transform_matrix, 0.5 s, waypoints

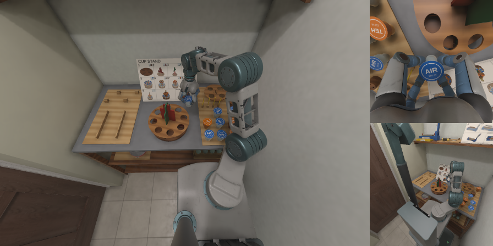R 575 123 145, 0 0 -100, 89 45 1, 48, tips 0 -32 157, 33 0 158, 0 34 157, -34 0 157. Base. Camera 11 162 733, 54 -1 -84, -2 -100 0
matrix: -0.451 0.893 0.005 0.575 0.893 0.451 0.002 0.123 -0.001 0.005 -1.000 0.145; gripper: 0.048; thumb: 0.000 -0.032 0.157; index: 0.033 0.000 0.158; middle: 0.000 0.034 0.157; ring: -0.034 0.000 0.157
base: 0.000 0.000 0.000

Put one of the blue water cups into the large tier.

matrix: -0.193 0.981 0.034 0.583 0.981 0.192 0.037 0.272 0.030 0.041 -0.999 0.172; gripper: 0.033; thumb: 0.000 -0.028 0.156; index: 0.025 0.000 0.155; middle: 0.000 0.029 0.155; ring: -0.028 0.000 0.155
